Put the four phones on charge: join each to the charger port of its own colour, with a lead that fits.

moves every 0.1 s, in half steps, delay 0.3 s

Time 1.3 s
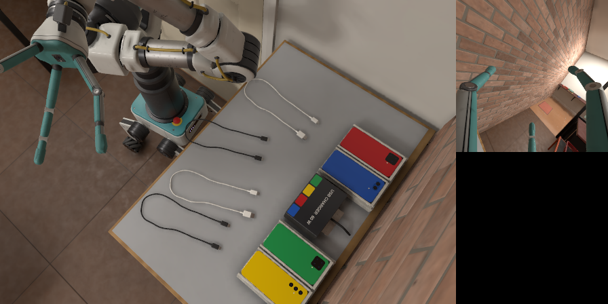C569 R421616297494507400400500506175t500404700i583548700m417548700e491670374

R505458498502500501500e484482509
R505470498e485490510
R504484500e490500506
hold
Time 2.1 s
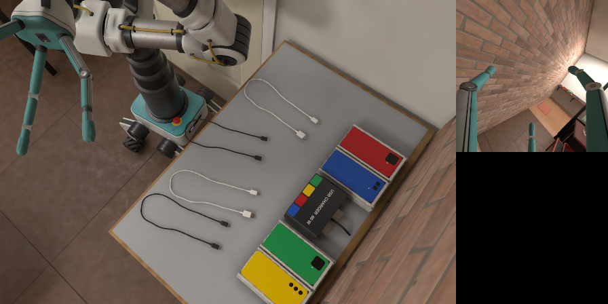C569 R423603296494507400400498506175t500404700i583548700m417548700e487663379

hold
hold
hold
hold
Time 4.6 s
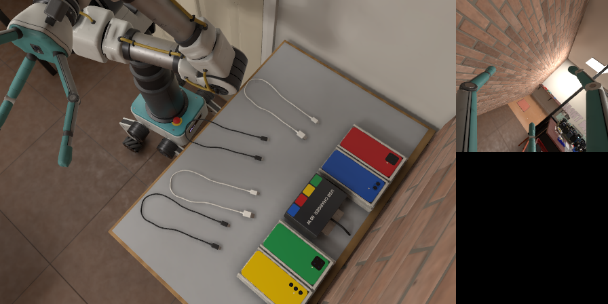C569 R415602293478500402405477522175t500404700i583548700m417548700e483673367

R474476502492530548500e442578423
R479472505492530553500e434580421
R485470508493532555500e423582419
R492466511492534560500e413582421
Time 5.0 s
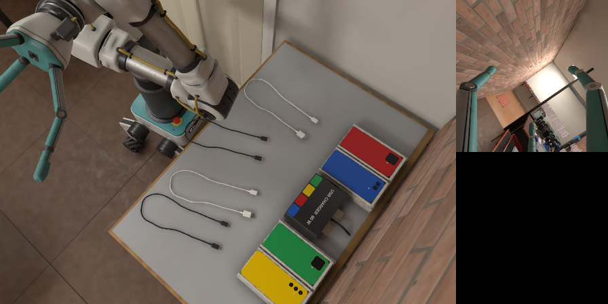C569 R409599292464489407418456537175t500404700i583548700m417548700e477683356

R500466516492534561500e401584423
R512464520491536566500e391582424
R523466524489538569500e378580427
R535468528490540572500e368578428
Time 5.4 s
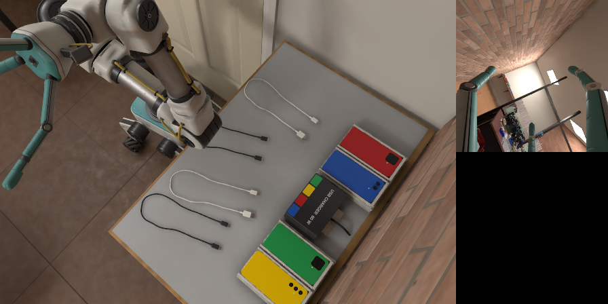C569 R406593293453472416444435552175t500404700i583548700m417548700e466695343

R550476534489540574500e357572433
R565484540488542576500e346564439
R579494548486542579500e335558444
R595508552485542583500e325548450
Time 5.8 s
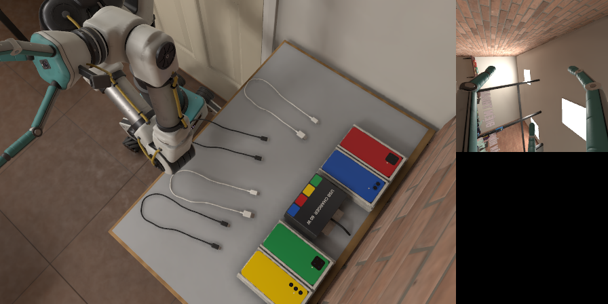C569 R409587296451453427479425562175t500404700i583548700m417548700e448708331

R608526557482542583500e316534457
R620546561479542584500e312520464
R628566563476542585500e311502467
R633588566473540588500e310484472
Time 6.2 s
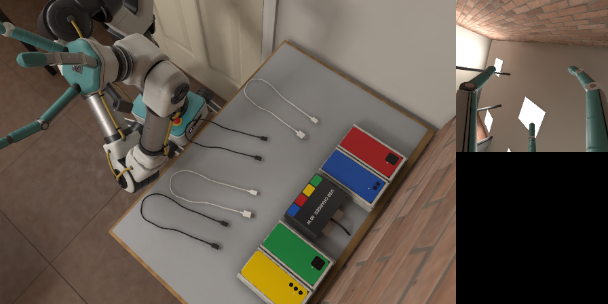C569 R424584305465426443534433566175t500404700i583548700m417548700e424717322

R636608568470536588500e314462474
R634632571467530589500e323442478
R637654575464524592500e334420478
R647682585459512601500e352402479
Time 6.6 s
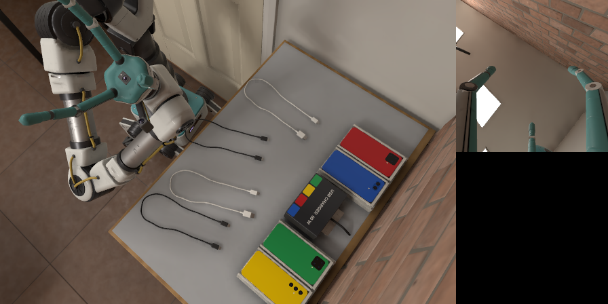C569 R447595316494409460574469560175t500404700i583548700m417548700e394719316

R668704596458490609500e383390473
R675702600466466609500
R669678595480450599500
R651644587496442587500e507448474
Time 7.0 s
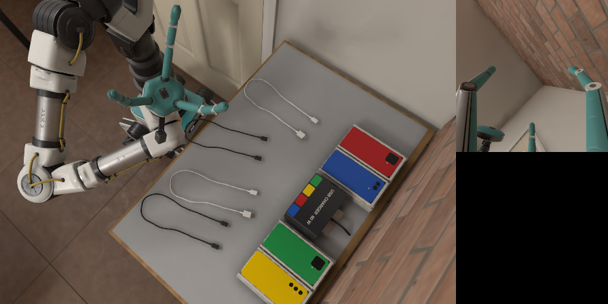C569 R473621329539411477583523551175t500404700i583548700m417548700e368709313

R630616583507442579500e528460474
R612600579512444575500e538462473
R593592580514448574500e544466474
R574590577513450576500e546468475
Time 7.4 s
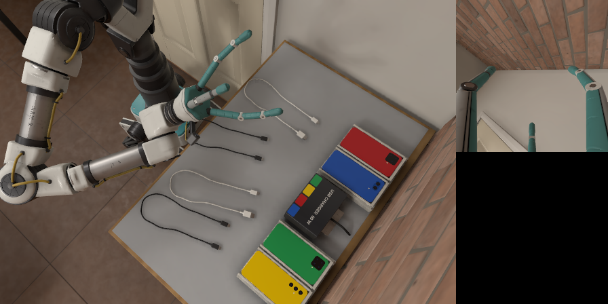C569 R503652346582443502543565563175t500404700i583548700m417548700e362698309

R556588576515454577500e547466476
R537590570512460577500e547464476
R517588569510464578500e548464478
R500582564507470579500
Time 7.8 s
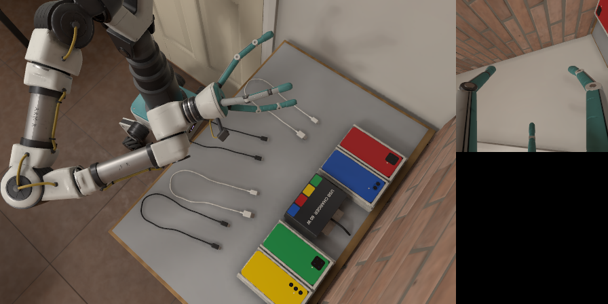C569 R519671359594479526495567574175t500404700i583548700m417548700e369694306

R482582554504474580500
R467578544501478578500e547462485
R456574531496482578500e544462485
R447566519490486572500e543458487
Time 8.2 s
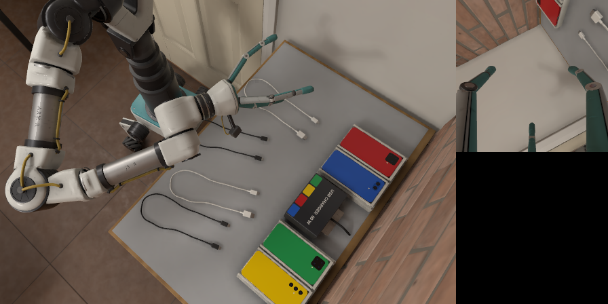C569 R521689370588517544454551573175t500404700i583548700m417548700e377688302

R444558506484490567500e542456489
R447550494477494558500e542452489
R453542481470498550500e540448490
R461534472465500543500e543448492
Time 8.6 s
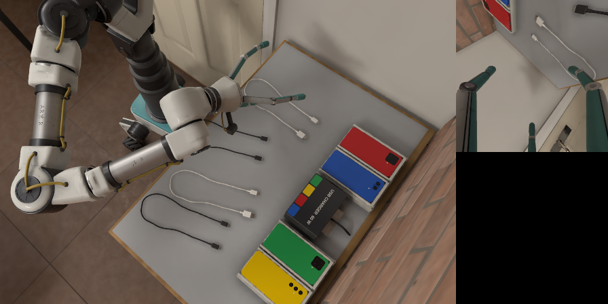C569 R513703375569551551430528566175t500404700i583548700m417548700e385682299

R470528463461502534500e538448493
R480520457461504526500e537448495
R487514449457506520500e531448497
R493506446457506515500e529450497
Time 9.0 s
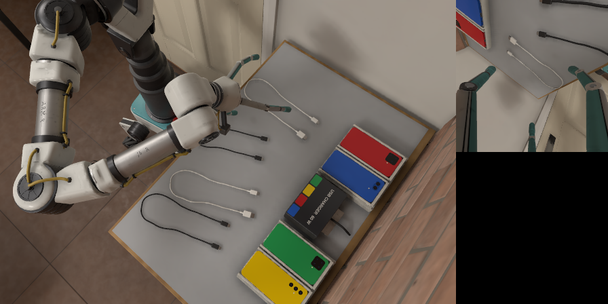C569 R504712371551575542423517562175t500404700i583548700m417548700e392674298

R495502443458508511500e525450500
R498496442461510508500e520450502
R499490440462510507500e517452502
R499484443463510505500e517458502
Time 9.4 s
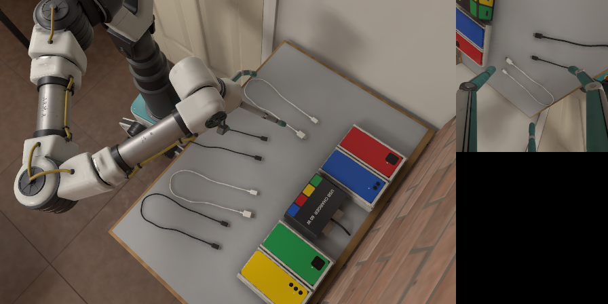C569 R502716361542588522423522560175t500404700i583548700m417548700e398666297

R500482445466510504500e514460503
R501480448469510503500e511460504
R500478450471512503500e509460505
R497478455474510502500e504464505
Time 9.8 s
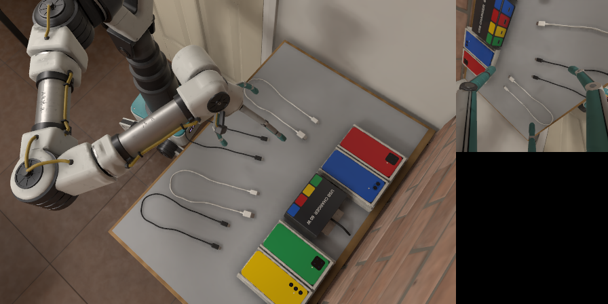C569 R501715350540592500425532558175t500404700i583548700m417548700e402658297

R497478460477510501500
R499478465479508500500
R500480470482508499500
R499482477486506501500
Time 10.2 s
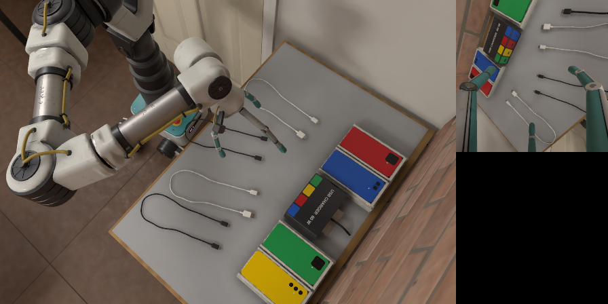C569 R501712341538591485428539557175t500404700i583548700m417548700e404651298

R501486482488506500500e500486500
R500488488e496488500
hold
hold
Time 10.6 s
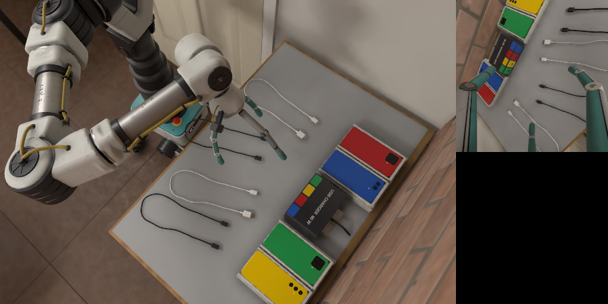C569 R501709334537589474430545556175t500404700i583548700m417548700e405648298

hold
hold
hold
hold
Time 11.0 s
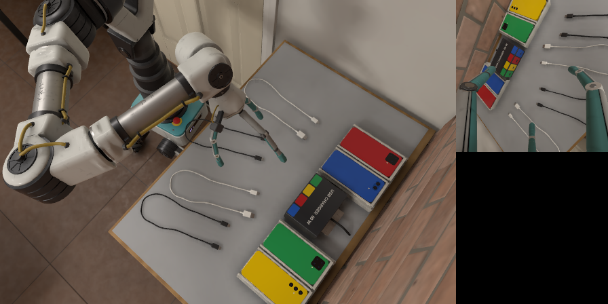C569 R501708333537588471431547555175t500404700i583548700m417548700e405646299

R498496504
R497496505
hold
R499496506
R500496504
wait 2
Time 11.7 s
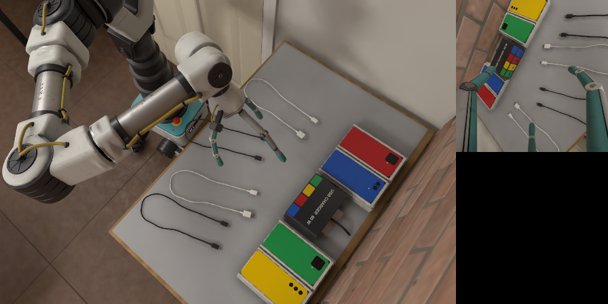C569 R501708333537589471431547555175t500404700i583548700m417548700e405646299

R501500510498498499500t500502500i499499500m501499500
R504506518t500507500i494496500m506497500
R505512528498494499500t500512500i490494500m510494500
R506516535500492500500t500511500i490495500m510494500
R508520541500488500500t500511500i490495500m509495500
R509526546500484500500t500511500i490495500m510495500
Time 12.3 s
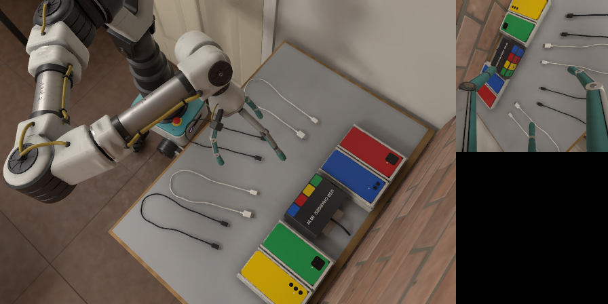C569 R501708334537588471431547555173t500407700i581546700m419547700e406646299

R511534551500480500500t500511500i491494500m509495500
R510542553500476500500t500511500i491494500m509494500
R511552551500474500500t500511500i490494500m509494500
R509558546500472500500t500511500i490495500m510494500e507526499
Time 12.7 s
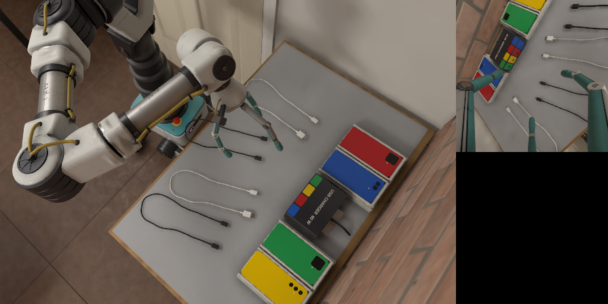C569 R502711339538588473428547552145t500421700i568540700m431540700e410647299

R508560541500474500500t500511500i490495500m510495500e506526501
R505558532498476499500t500511500i490494500m510495500e499526497
R503554524498480499500t500511500i490494500m510494500e498528499
R502550517500484500500t500512500i490494500m510494500e495526497
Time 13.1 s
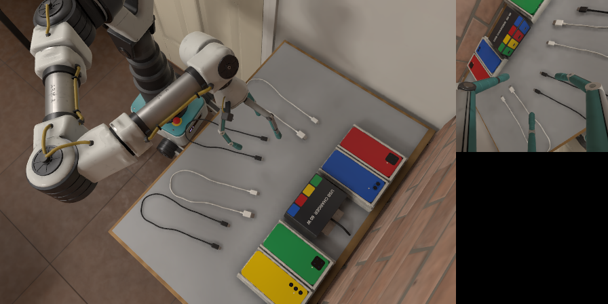C569 R505718347541588478422547542116t500436700i556532700m443532700e414651300

R502540513500490500500t500512491i490494493m510494495
R500532509500492500500t500512479i490494482m510494484
R501518507t500512470i490494472m510494474
Rt500511478i491495476m510495474
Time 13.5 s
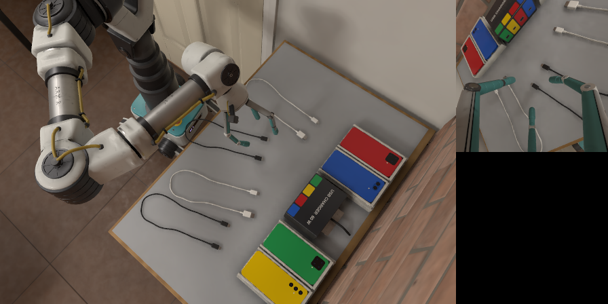C569 R506728352544588483417547531087t500451700i543525700m456525700e415655300

Rt500511490i491495487m509495485
Rt500510498i491495496m508495494
Rt500505500i495497499
Rt500504500i495497500m505497500
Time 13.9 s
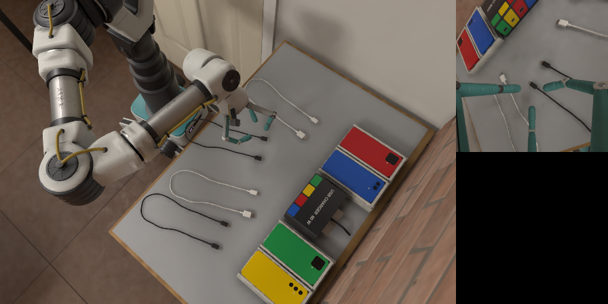C569 R506733353545588485416547527050t500469672i527516675m472516678e415657299

Rt500503499i497498499m503499499
Rt500508495i491495495m509495495
Rt500500501i499500500m501499500
Rt500498502i502501502
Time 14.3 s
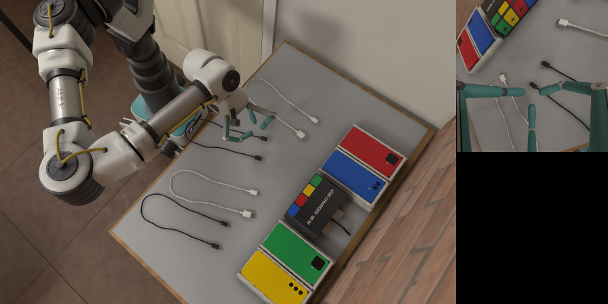C569 R506733353545588485416547527028t500480668i518510668m482510667e415657299

Ri504502503
hold
R502506501
R504518500
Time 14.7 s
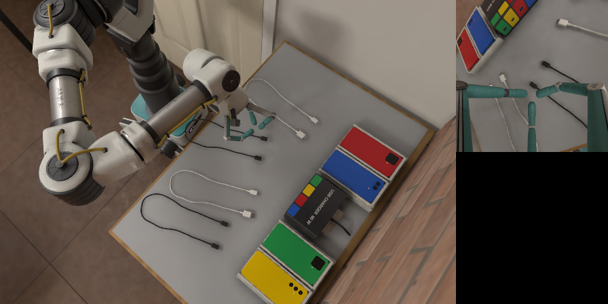C569 R506733353545588485416547527021t500483667i514509667m485508667e415657299

R510534499500498500500
R514546496
R515550494502498501500
R514550496
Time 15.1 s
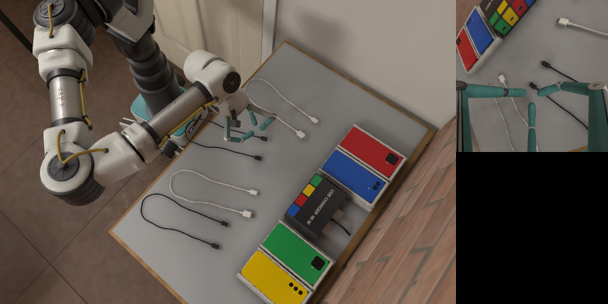C569 R506735353545588485416547527023t500482668i516509668m484509667e415657299

R511542497500498500500
R507534499
R504522500
hold
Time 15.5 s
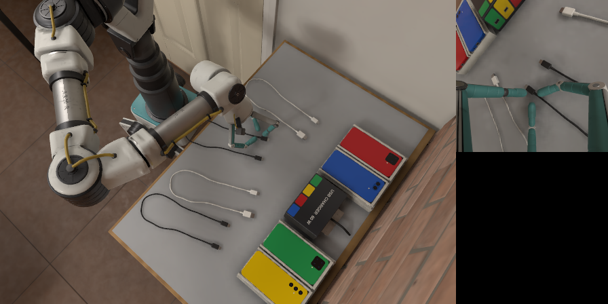C569 R509743352544589486416546527023t500482668i516509668m484509667e416661300

Rm499502501
Ri501502502m499502502
Ri501503503m499503503
hold
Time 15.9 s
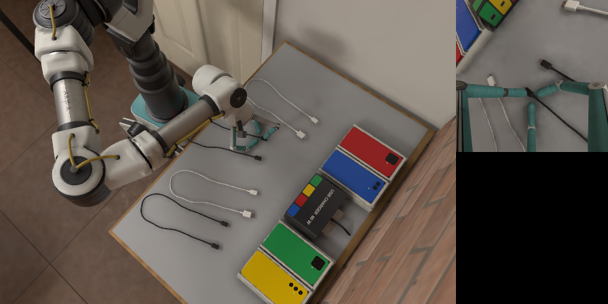C569 R510746352545588486416547526022t500482668i516507666m485507666e417664300

Rt500503500i499502503m501501503
R502504501t500505500i497500502m503500502
R500502500t500505500i496500502m503499502
Rt500505500i496499502m504499502
Rt500505500i496499502m504499502
Rt500505500i496499501m504499501
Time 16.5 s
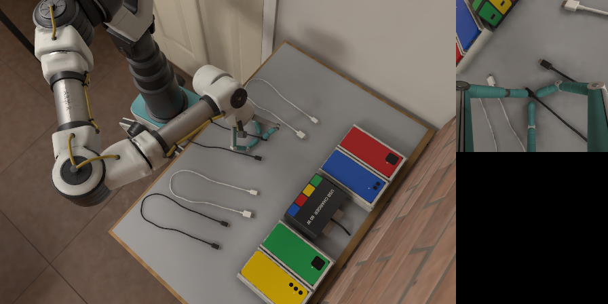C569 R510746352544589486415547526016t500486667i514506666m487506666e417664300

Rt500505500i496499501m504499501
R499504502t500505500i496499501m504499501
R499508502t500505500i500501501m500501501
R499512502t500502498i496499498m504499498
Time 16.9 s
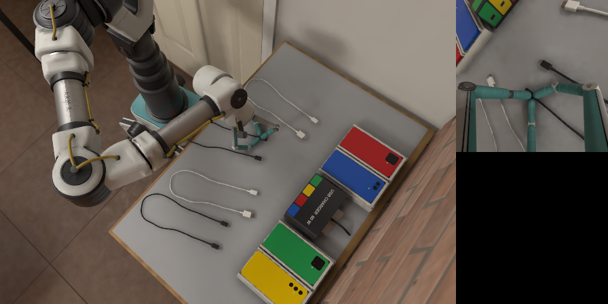C569 R510746351545588486415547526005t500492668i509504667m491504667e416664300

R499516502t500505496i492496495m508496495
Rt500508494i489494493m511494493e496500498
hold
hold
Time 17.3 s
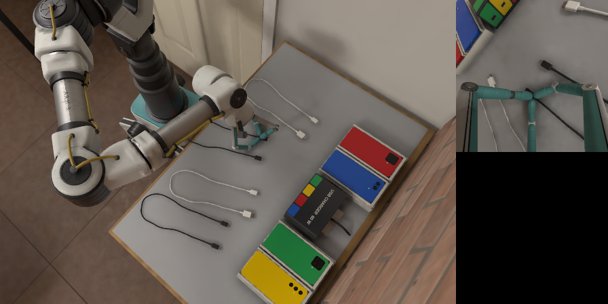C569 R510746351545588486416547526004t500494667i509504667m491504667e416664300

hold
hold
R502506501
R501500503
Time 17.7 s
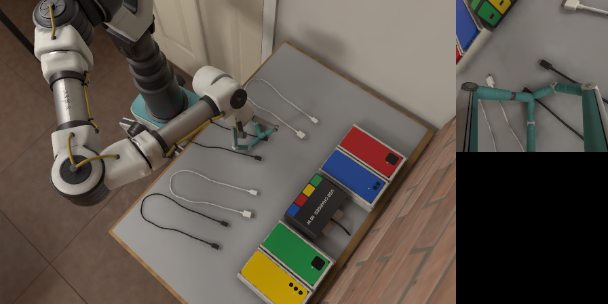C569 R509747352544589486415546526000t500497664i508502666m492502666e417663300

R501494503
R501488503
R502478501
R502466501t500504498
R504462500
R506464501
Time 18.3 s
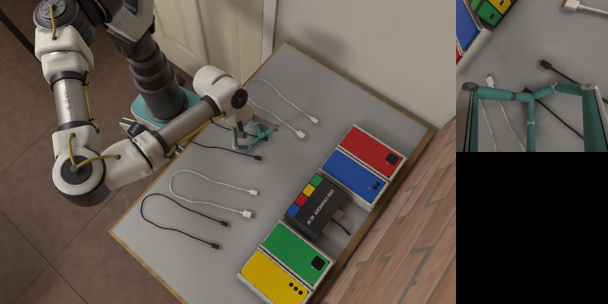C569 R510746352544589486415546526000t500498664i508502666m492502666e417663300

R505474503
hold
hold
hold
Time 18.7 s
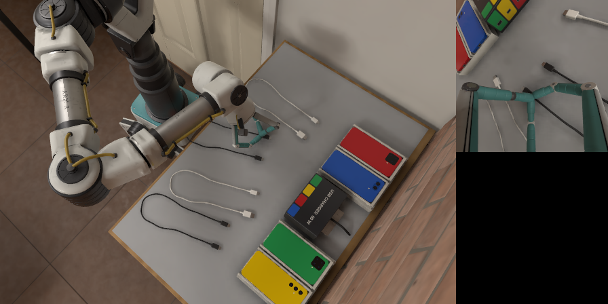C569 R510741351545588486416547526000t500498664i508502666m492502666e416661300

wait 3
R513492498500504500500
R529486493500508500500
R551478487500514500500
R566476484500520500500e547488514
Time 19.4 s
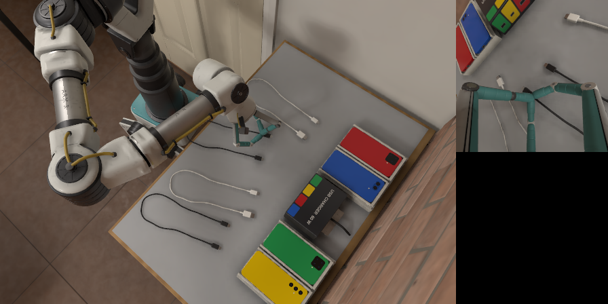C569 R511740351545588486416547526000t500498664i508502666m492502666e417660300

R582476479498528499500e568488526
R595480477499536497500e580490532
R603490474499540497500
R604500472499540497500
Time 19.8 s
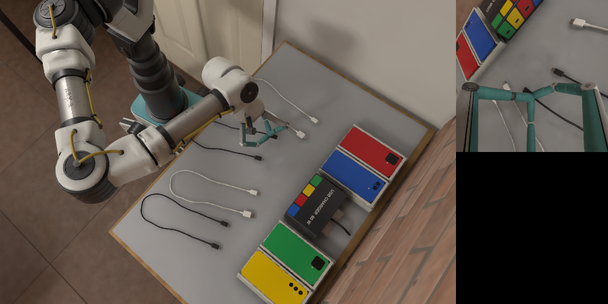C569 R517737349544589484417547531000t500498664i508502666m492502666e422659301

R595508472498536499500
R582512474498528499500
R563514477498518499500
R546514482499510497500
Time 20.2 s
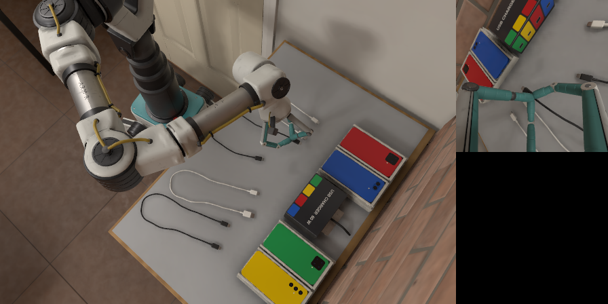C569 R533735344540588475426547548000t500498664i508502666m492502666e436658307

R526508489
hold
hold
R499498502
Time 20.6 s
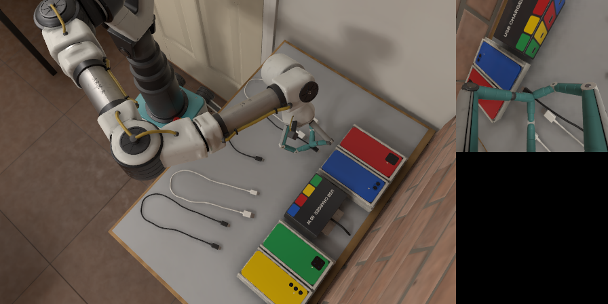C569 R545738339536588469433547557000t500498664i508502666m492502666e445660313

hold
hold
hold
hold
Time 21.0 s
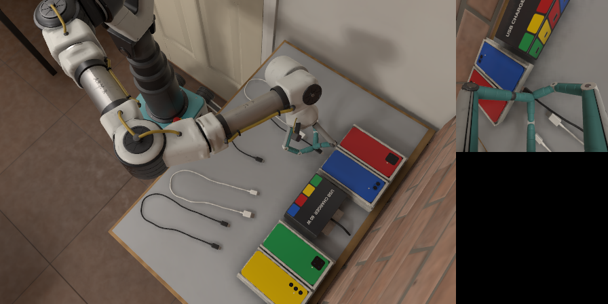C569 R546738338537588469433548557000t500498664i508502666m492502666e446661313

hold
hold
hold
hold
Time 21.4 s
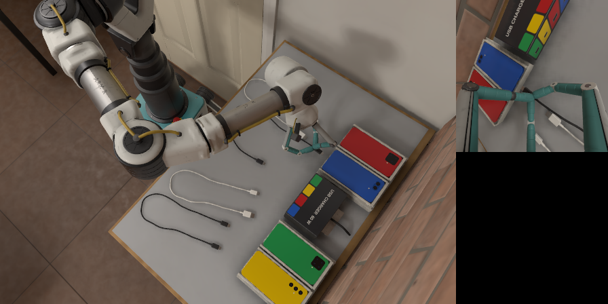C569 R546739338537588469433548557000t500498664i508502666m492502666e446661313

hold
hold
hold
hold
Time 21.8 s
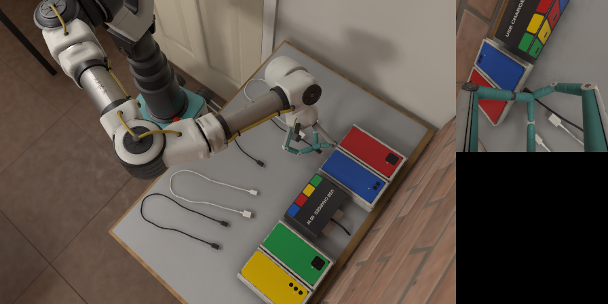C569 R546739338537588469433548557000t500498664i508502666m492502666e446661313

hold
hold
hold
hold
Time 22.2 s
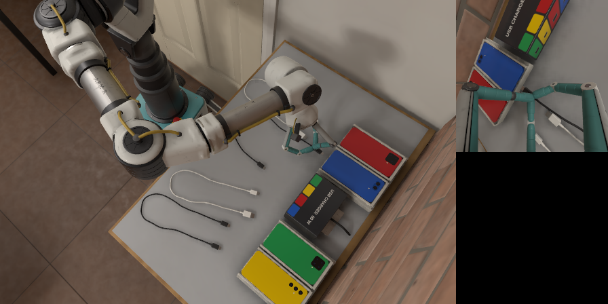C569 R546739338537588469433548557000t500498664i508502666m492502666e446661313

hold
hold
R503500499499498502500
R507504495499496502500
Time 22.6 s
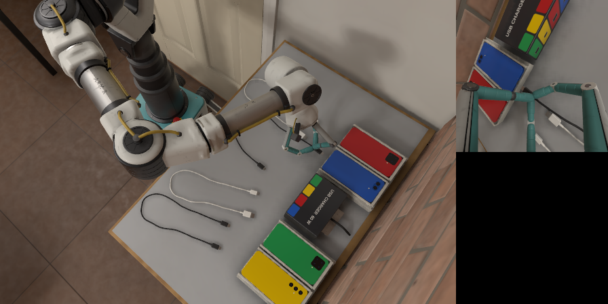C569 R546739338537588469433548557000t500498664i508502666m492502666e446661313

R511506492
R511508492500496500500
R510504494500496500500
R510500494
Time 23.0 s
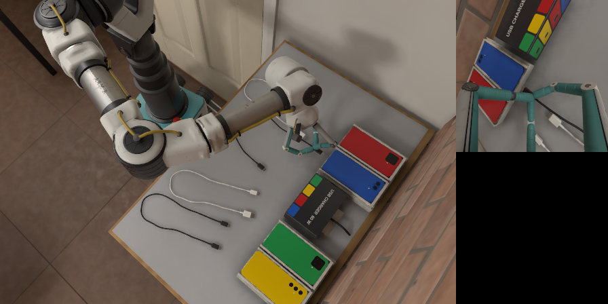C569 R547739338536588469433548556000t500498664i508502666m492502666e446661313

R510498494
R510498494
R509498496
R507498495
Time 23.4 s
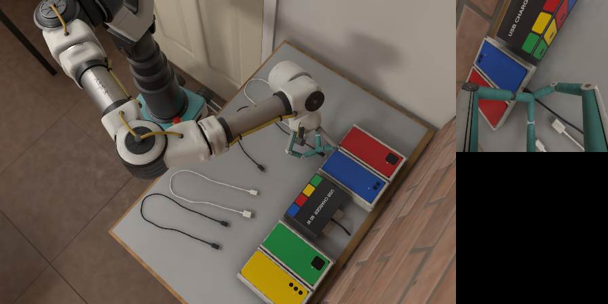C569 R549740336537588470431547555000t500498664i508502666m492502666e446662314

hold
hold
hold
hold
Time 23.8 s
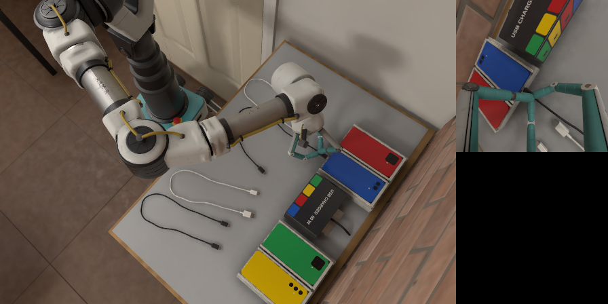C569 R550740335537588470431547555000t500498664i508503666m492503666e447662314

hold
hold
hold
R506498497
R510498494
